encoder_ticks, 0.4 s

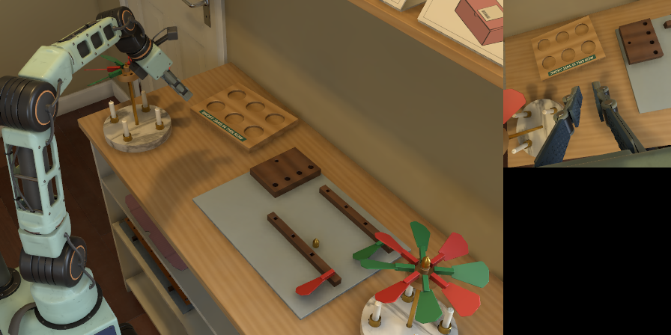R joints -45 4 -6 96 -21 55 45, 494 265 1107, 52 3 -85, 4 -100 -1, 22. Torso joints 242. Base. Camera -91 -937 2019, 41 62 -67, 83 -56 -2
1538,2093,1976,3142,1809,2679,2555,22,242,0,0,2048

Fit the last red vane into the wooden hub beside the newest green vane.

1627,2051,1917,3240,1865,2581,2409,22,242,0,0,2048
